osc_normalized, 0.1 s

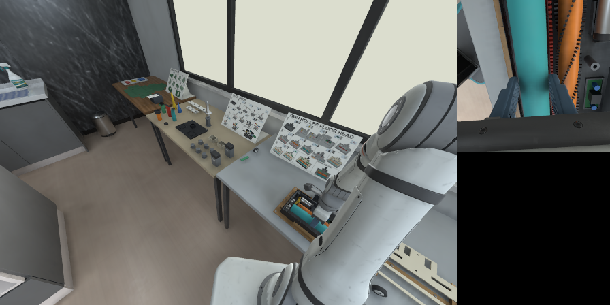R 347 -174 80, -6 1 -100, 77 -64 -5, 37. Base. Camera 7 160 735, 74 9 -66, 12 -99 0

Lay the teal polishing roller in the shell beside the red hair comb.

[-0.001, 0.000, -0.031, 0.000, 0.000, 0.000, 0.42, 0.000, 0.000, 0.000]
